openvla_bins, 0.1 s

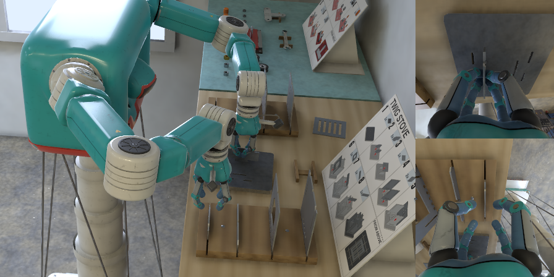R 7 142 1455, -6 83 55, -67 -44 59, 44, tips 0 -29 123, 28 0 123, 0 28 123, -28 0 123. L 96 39 1737, -8 85 51, 61 45 -65, 1, tips 0 7 123, 8 0 123, 0 -8 123, -7 0 123. Base. Camera 1021, 5 -83 -55

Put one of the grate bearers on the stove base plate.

128 128 128 128 128 128 89 128 128 128 128 128 128 128 128 128 128 128 128 128 130 129 134 128 128 0 128 128 128 128 128 128 128 128 128 128 128 128 128 128 128
